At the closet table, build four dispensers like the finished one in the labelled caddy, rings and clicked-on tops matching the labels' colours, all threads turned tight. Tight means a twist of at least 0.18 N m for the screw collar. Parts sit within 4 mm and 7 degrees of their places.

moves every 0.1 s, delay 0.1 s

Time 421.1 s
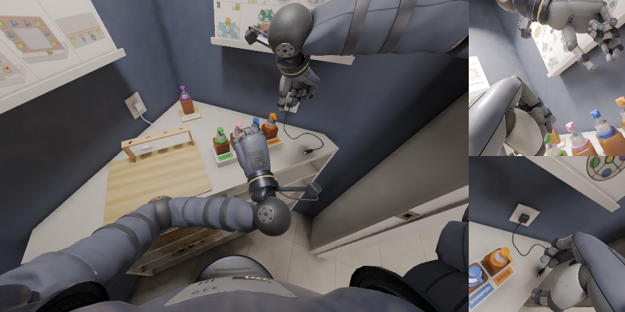C552 R539569355500600500573500568040t515519625i524574626m507574626r490540566l478539559e592510300 L512581331489551586518586452000t521456580i518454624m506456574r490459566l478461560e449612289

done
